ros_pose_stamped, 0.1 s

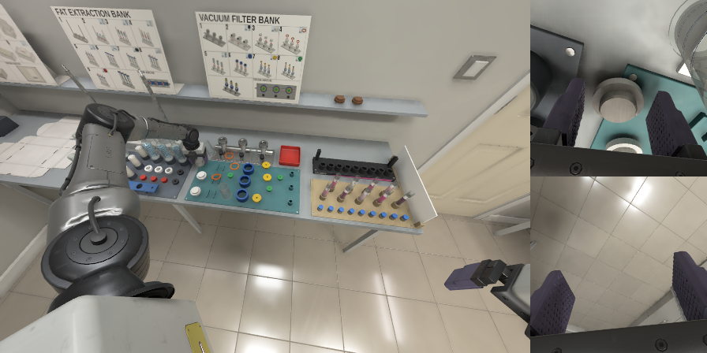R 464 -138 1199, 0 0 -100, 0 -100 0, 94. L 264 755 814, 0 0 -100, 84 -54 0, 60. Head 55 54. Camera 201 60 1513, 33 48 -81, 82 -57 0
right_pose: {position: {x: 0.4643, y: -0.1378, z: 1.1994}, orientation: {x: 1.000, y: 0.000, z: 0.000, w: 0.000}}
right_gripper: {position: 0.0940}
left_pose: {position: {x: 0.2639, y: 0.7548, z: 0.8140}, orientation: {x: 0.878, y: 0.478, z: 0.001, w: 0.001}}
left_gripper: {position: 0.0600}
head: {pan: 0.966, tilt: 0.949}

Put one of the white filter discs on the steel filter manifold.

right_pose: {position: {x: 0.4642, y: -0.1376, z: 1.1994}, orientation: {x: 1.000, y: 0.000, z: 0.000, w: 0.000}}
left_pose: {position: {x: 0.2638, y: 0.7548, z: 0.8070}, orientation: {x: 0.878, y: 0.478, z: 0.002, w: 0.000}}
